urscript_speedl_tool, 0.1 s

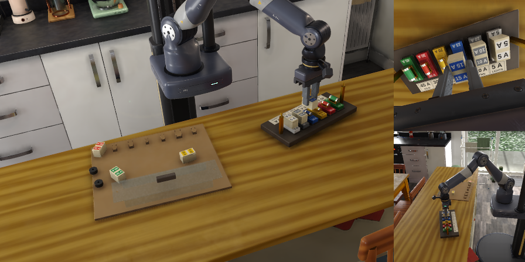R 303 725 1137, -1 100 -1, -84 -1 -55, 26. Base. Camera 823, -5 58 81, 100 9 0

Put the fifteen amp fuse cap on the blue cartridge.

speedl(in_tool([0.000, 0.000, 0.000, 0.00, 0.00, 0.00]), a=5)
rq_move(255)
set_base([0.000, 0.000, 0.00])
